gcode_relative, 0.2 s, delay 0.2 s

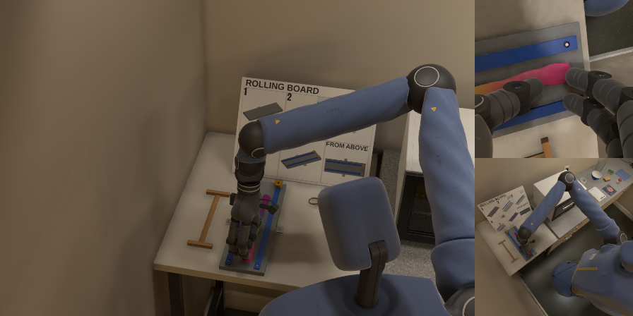R 627 142 52, -19 7 -98, -82 54 19, 22, tips 0 -23 177, 15 22 178, -15 21 179. Base. Camera -790 327 1527, 77 -9 -63, -12 -99 0

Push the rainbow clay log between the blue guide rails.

G91 G1 X-1.3 Y0.6 Z-0.4
